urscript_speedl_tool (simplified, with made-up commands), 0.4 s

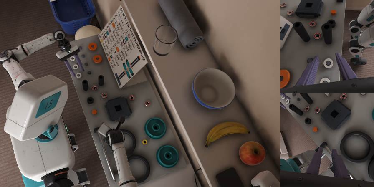R 0 1386 378, -16 91 37, 82 33 -46, 28. L -193 1514 777, 38 79 -48, -78 0 -62, 52. Base. Camera 1586, 12 91 39, 99 -13 0

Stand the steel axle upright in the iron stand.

right: speedl(in_tool([-0.043, 0.026, 0.041, 0.21, 0.08, 1.28]), a=5)
right: rq_move(199)
left: speedl(in_tool([0.000, 0.000, 0.000, 0.00, 0.00, 0.00]), a=5)
left: rq_move(152)
set_base([0.000, 0.000, 0.000])
